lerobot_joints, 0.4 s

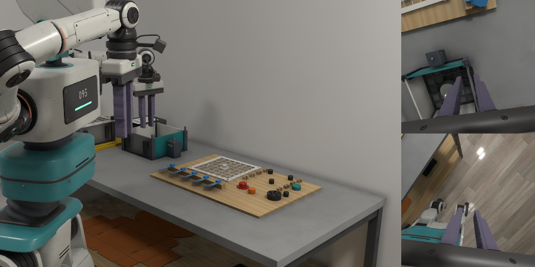R joints 137 44 -98 113 -50 100 -110, 329 -174 1190, 0 0 -100, 0 -100 0, 26. L joints 85 134 -83 110 -85 92 -60, 116 616 987, 1 0 -100, -59 -81 0, 26. Torso joints 389. Base. Camera 762 -1283 1521, -21 94 -27, 97 23 2
{"right_j1.pos": 136.7, "right_j2.pos": 44.4, "right_j3.pos": -97.9, "right_j4.pos": 112.8, "right_j5.pos": -49.7, "right_j6.pos": 100.2, "right_j7.pos": -110.2, "right_grip.pos": 20, "left_j1.pos": 85.2, "left_j2.pos": 134.4, "left_j3.pos": -83.0, "left_j4.pos": 110.3, "left_j5.pos": -85.4, "left_j6.pos": 91.8, "left_j7.pos": -60.0, "left_grip.pos": 20, "t1.pos": 389.5, "forward.pos": 0.0, "left.pos": 0.0, "turn_left.pos": 0.0}

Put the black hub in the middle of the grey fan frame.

{"right_j1.pos": 136.6, "right_j2.pos": 44.3, "right_j3.pos": -97.9, "right_j4.pos": 112.6, "right_j5.pos": -49.7, "right_j6.pos": 100.3, "right_j7.pos": -110.3, "right_grip.pos": 20, "left_j1.pos": 83.2, "left_j2.pos": 118.7, "left_j3.pos": -80.2, "left_j4.pos": 115.3, "left_j5.pos": -85.0, "left_j6.pos": 91.9, "left_j7.pos": -50.3, "left_grip.pos": 26, "t1.pos": 387.8, "forward.pos": -0.3, "left.pos": 0.0, "turn_left.pos": 0.0}
